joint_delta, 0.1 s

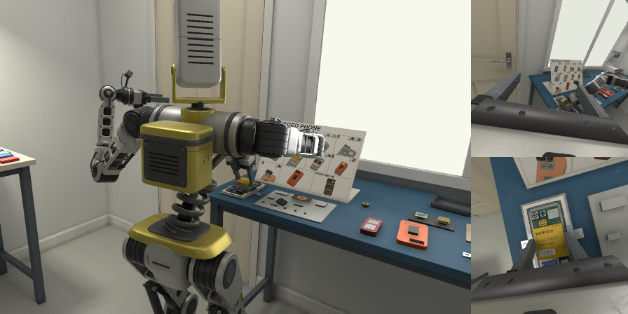R joints 77 13 -91 109 -128 96 103, 414 7 55, 42 -6 -90, -15 -99 0, 57. L joints 7 41 63 130 -70 87 -13, 318 342 361, 77 -64 -7, -64 -77 -1, 110. Torso joints 409. Base. Camera -806 -523 500, 87 41 -26, 44 -90 4

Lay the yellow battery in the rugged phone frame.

R493501494498491491500490 L500500500500500500500500
